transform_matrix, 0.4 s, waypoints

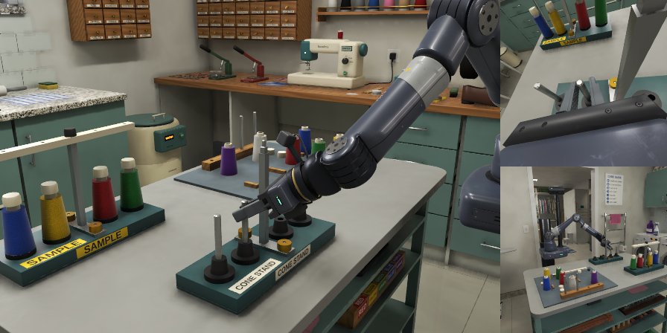R 451 571 930, 83 18 -53, 22 -98 0, 22. Base. Camera -32 1207 1274, 56 -77 -31, -81 -59 -1
matrix: 0.520 0.217 0.826 0.451 0.116 -0.976 0.184 0.571 0.846 0.000 -0.533 0.930; gripper: 0.022
base: 0.000 0.000 0.000

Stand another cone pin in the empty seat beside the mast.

matrix: 0.548 0.168 0.819 0.457 0.090 -0.986 0.142 0.556 0.831 -0.004 -0.556 1.072; gripper: 0.028
